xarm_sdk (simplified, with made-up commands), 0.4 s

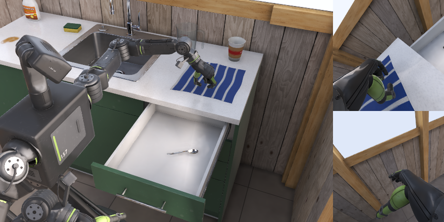R 470 -268 1098, 58 62 -54, 76 -65 6, 96, tips 15 -12 123, 21 106 124, 4 106 125, -13 107 122, -28 104 102. L 402 602 949, 3 11 -99, -100 3 -3, 15, tips 17 -26 107, 17 -67 108, 7 -44 74, -10 -40 66, -21 -39 60. Camera 708 -634 1832, -29 72 -63, 93 38 1
right.set_servo_cartesian([470.5, -267.9, 1098.5, 173.2, -57.2, 55.0])
right.set_gripper_position(850)
right.move_thumb(14.9, -12.0, 123.1)
right.move_index(21.1, 105.6, 124.2)
right.move_middle(3.9, 106.3, 125.3)
right.move_ring(-12.5, 106.7, 121.6)
right.move_little(-28.2, 104.4, 102.2)
left.set_servo_cartesian([402.3, 601.8, 948.6, -178.5, 6.2, -91.8])
left.set_gripper_position(129)
left.move_thumb(17.3, -26.0, 106.6)
left.move_index(17.2, -67.4, 107.7)
left.move_middle(6.7, -43.8, 73.6)
left.move_ring(-9.8, -39.7, 66.0)
left.move_little(-21.3, -39.3, 59.6)

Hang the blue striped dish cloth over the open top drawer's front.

right.set_servo_cartesian([470.2, -268.2, 1098.6, 173.2, -57.2, 54.9])
left.set_servo_cartesian([404.4, 611.2, 944.2, -179.1, 6.3, -90.3])
left.set_gripper_position(133)
left.move_thumb(17.3, -25.2, 107.2)
left.move_index(17.1, -67.4, 107.6)
left.move_middle(6.7, -43.8, 73.7)
left.move_ring(-9.8, -39.7, 66.1)
left.move_little(-21.1, -39.3, 59.6)
